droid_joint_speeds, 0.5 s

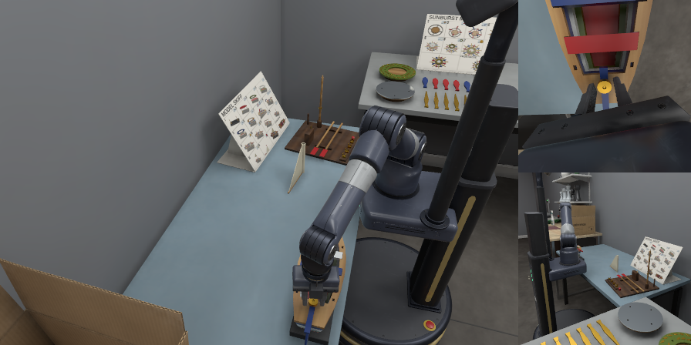R joints -69 56 54 0 69 -33, 275 553 892, 0 0 -100, -98 -20 0, 34. Torso joints 478. Base. Camera 234 1110 1788, 23 -74 -64, -97 -26 -4

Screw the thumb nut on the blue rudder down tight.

[-0.01, 0.01, -0.01, -0.01, 0.01, -2.10, 0.69, 0.000, 0.000, 0.000, 0.000]
